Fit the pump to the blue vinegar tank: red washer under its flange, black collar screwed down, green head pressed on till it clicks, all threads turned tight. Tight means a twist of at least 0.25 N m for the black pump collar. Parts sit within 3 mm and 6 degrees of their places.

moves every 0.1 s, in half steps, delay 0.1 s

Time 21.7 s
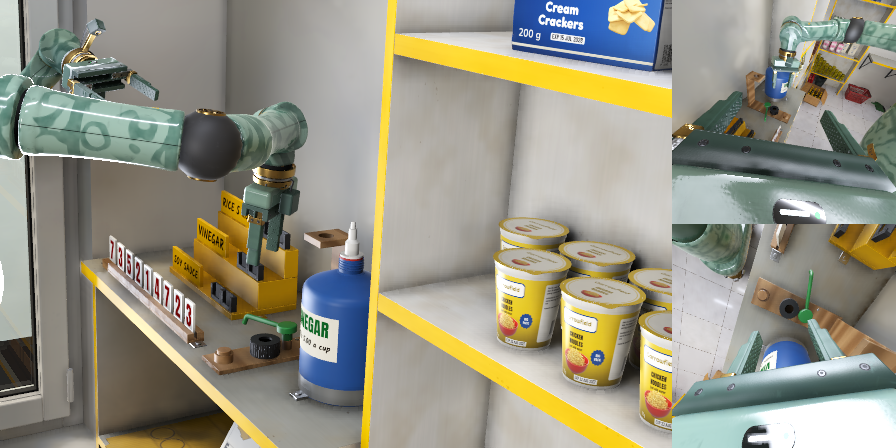C517 R472638647491599505518497598065e457574577 L408583703572528437433505426110e320619721

R510580509498404487500e491526537
R511584505500418487500e488534524
R508586502500442492500
R504576501499466496500
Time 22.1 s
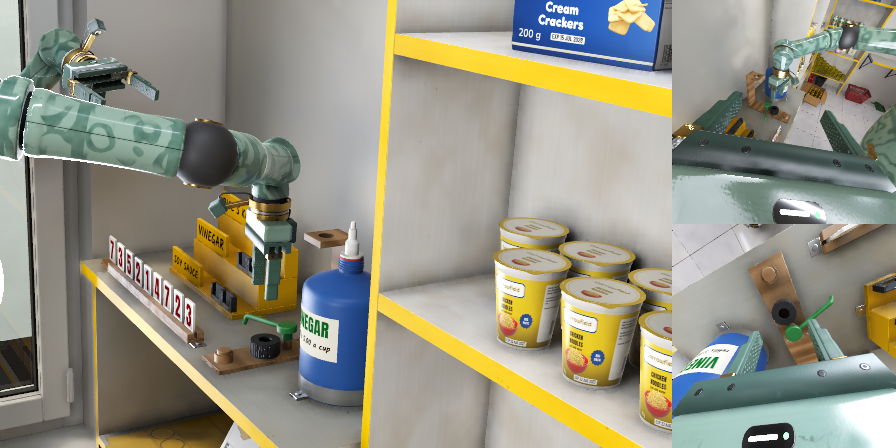C517 R474656649498600500455499589065e454581584 L408583703572528437433505426110e320619721

R502552501
R500528500501498498500
hold
hold
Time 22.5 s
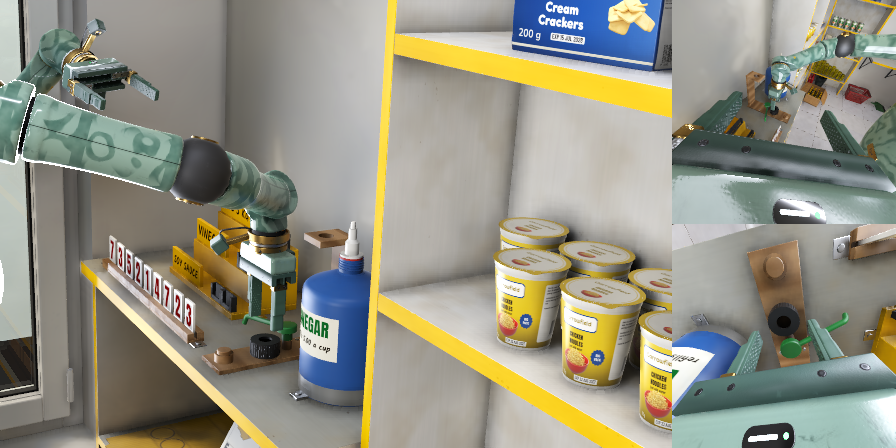C517 R474666650500600499446500584065e452585586 L408583703572528437433505426110e320619721

hold
hold
hold
R501512498
R501526498
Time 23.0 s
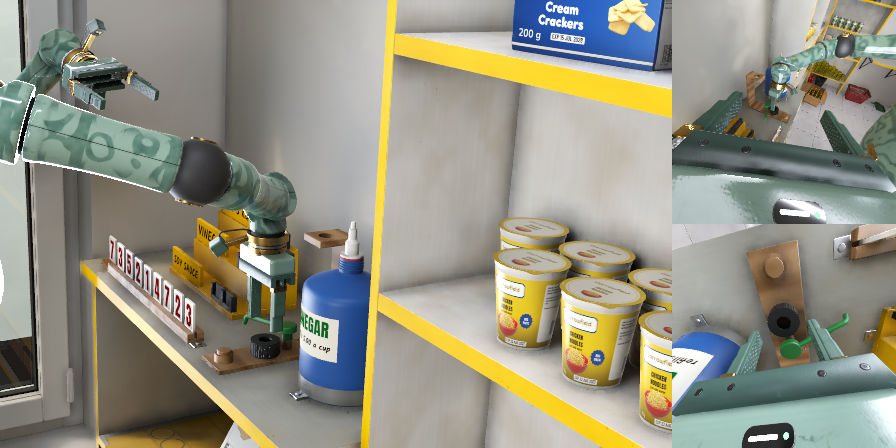C517 R474666650500600500446500584065e452586586 L408583703572528437433505426110e320619721

R499542497
R500550500
R498542499
R500526500
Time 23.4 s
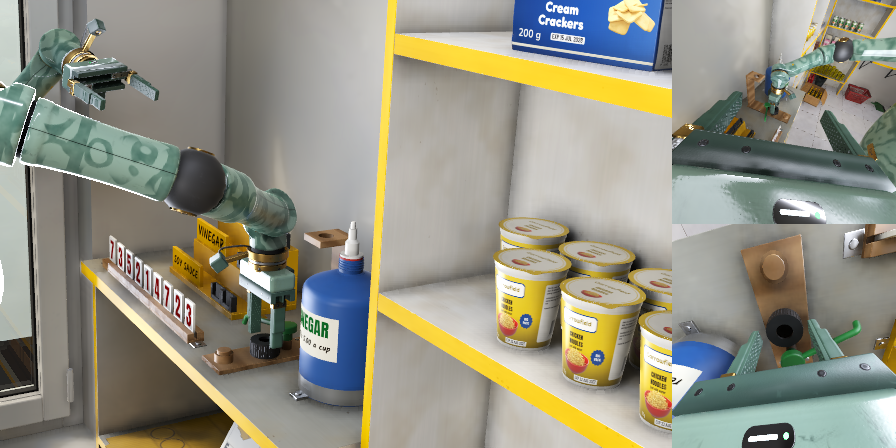C517 R474675650500600499446500584065e450591589 L408583703572528437433505426110e320619721

R500512500
hold
hold
R498498499500500500478
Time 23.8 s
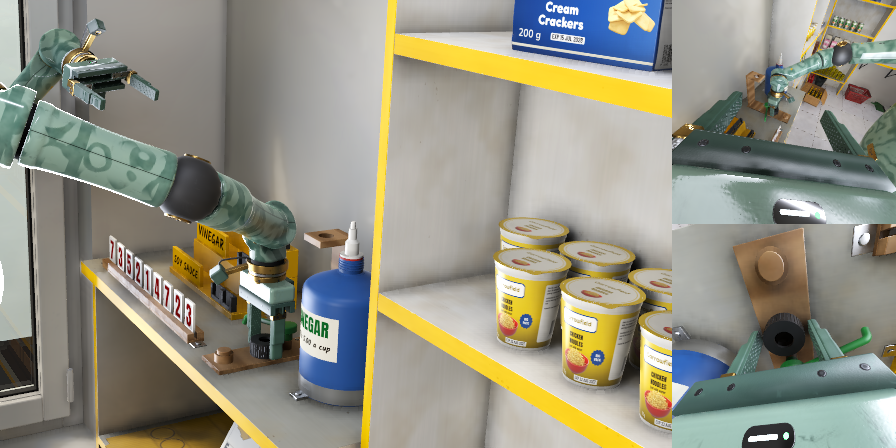C517 R475678650500600500446500584065e449592589 L408583703572528437433505426110e320619721

hold
hold
hold
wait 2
R495488496500500500490
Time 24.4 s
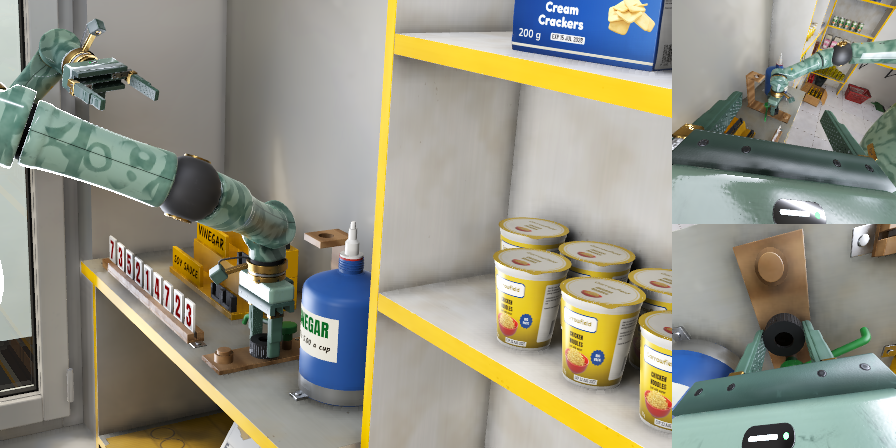C517 R474678650500600500446500584050e449592589 L408583703572528437433505426110e320619721

R492474493
R492446493
R495420494500502500500
R497396497500506500500
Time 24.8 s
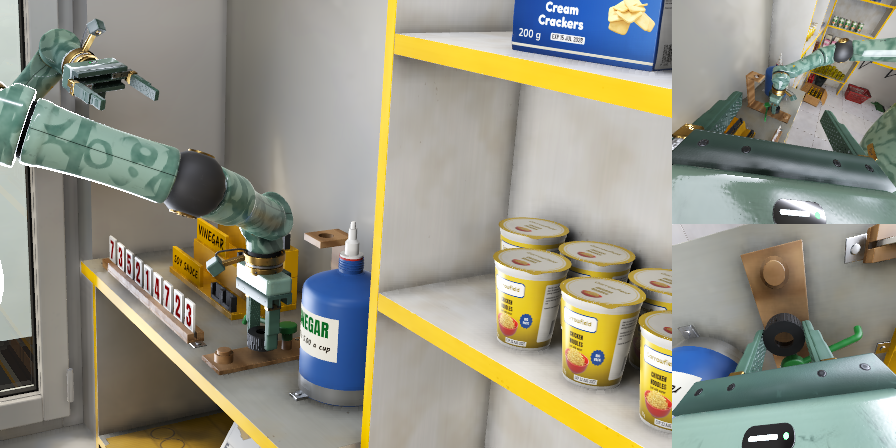C517 R473669649500600500446500584050e453585584 L408583703572528437433505426110e320619721

R498384499500512500500
R497376501499514502500
R500374500499514502500e512438483
R503374499499516502500
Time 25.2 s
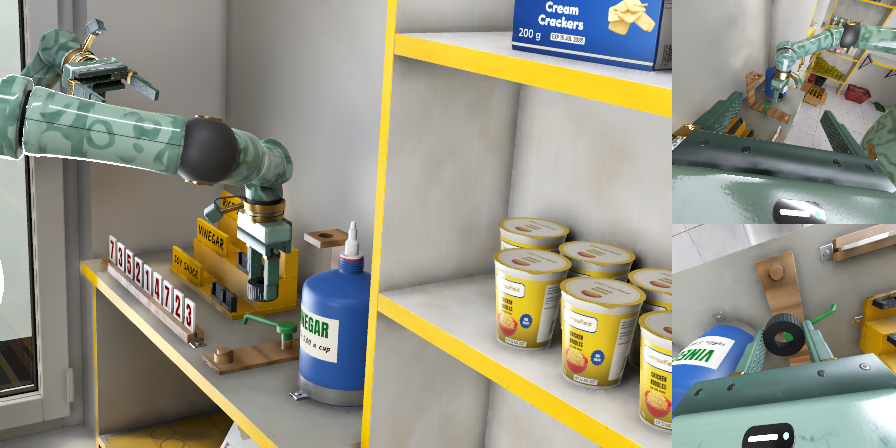C517 R473645648500600500453500588050e457571579 L408583703572528437433505426110e320619721

R505374497499516502500
R518378489500518500500
R535386475500522500500
R557406459499524502500
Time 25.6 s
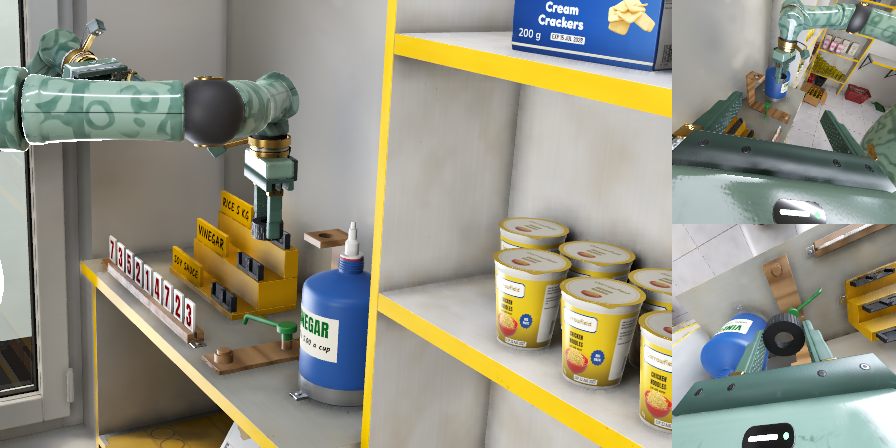C517 R476618646500600500465500594050e457557576 L408583703572528437433505426110e320619721

R575430446499526502500
R590460438500526500500
R596482434499524497500
R589496438499520497500
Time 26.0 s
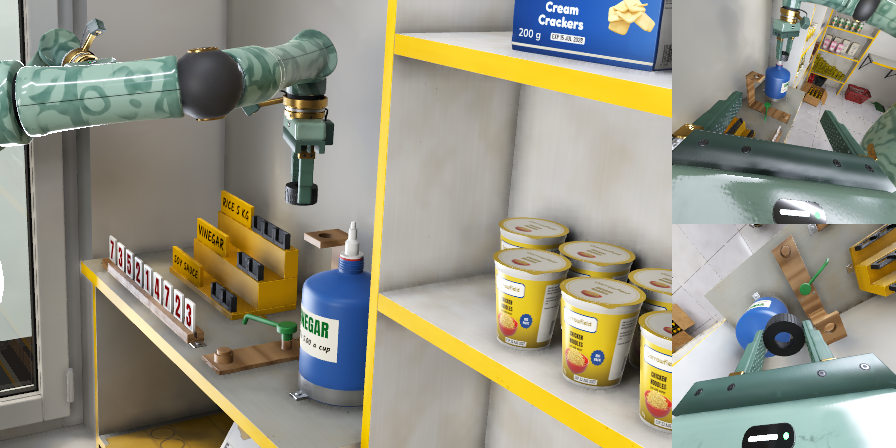C517 R493606635499600501484499599050e457552571 L408583703572528437433505426110e320619721

R575504446498516499500
R552506462498512499500
R530504478499506497500
R513500492
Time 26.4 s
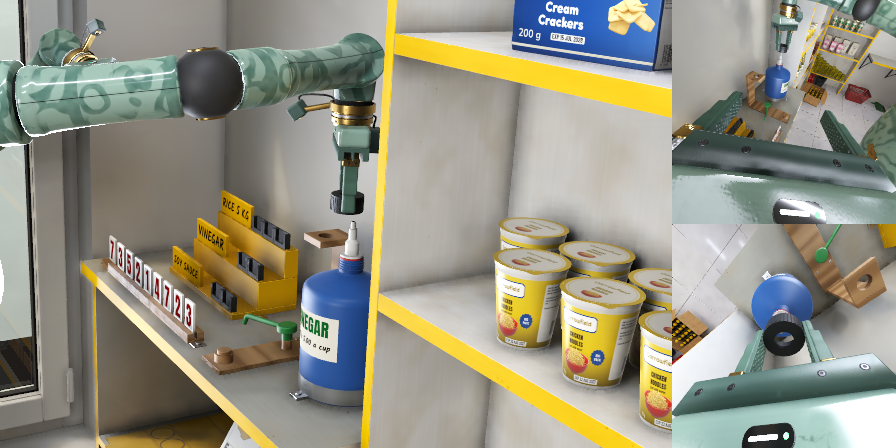C517 R507606625499600500495500600050e457553573 L408583703572528437433505426110e320619721

R505500497
R500500500
hold
R498500499
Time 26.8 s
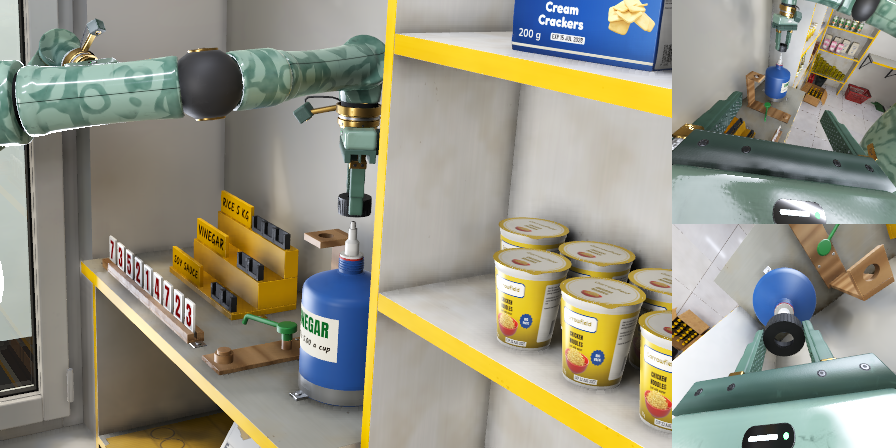C517 R508606624500600500495500600050e457553573 L408583703572528437433505426110e320619721

R498508499
R498520499
R500532500
R500542500
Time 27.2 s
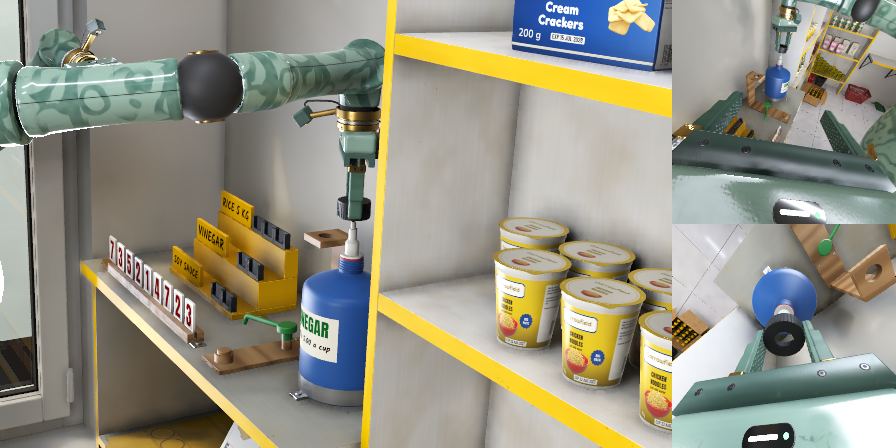C517 R508609624500600500495500600050e457555573 L408583703572528437433505426110e320619721

R498544499
R498540499
R500532500
R498528499
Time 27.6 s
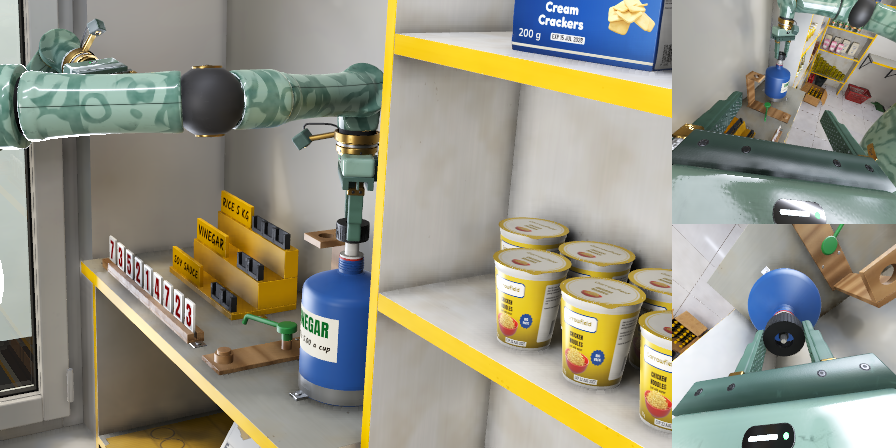C517 R508618624500600500495500600050e458560573 L408583703572528437433505426110e320619721

R498524499
R499522497
R501520498
R500516500
